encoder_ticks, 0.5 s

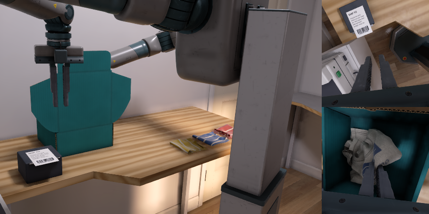R joints 73 20 -101 81 -101 52 80, 659 3 98, 10 33 -94, -28 -90 -35, 6. L joints 108 63 -118 141 -95 76 46, 399 302 291, 0 0 -100, -50 -87 0, 18. Torso joints 898. Base. Camera -345 867 547, 54 -80 -27, -82 -57 6
2878,2275,904,2968,904,2635,2958,6,3277,2769,700,3649,971,2913,2569,18,898,0,0,2048

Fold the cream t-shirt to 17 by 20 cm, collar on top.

2996,2209,922,2964,982,2772,3004,4,3278,2769,701,3650,972,2913,2570,18,897,0,0,2048
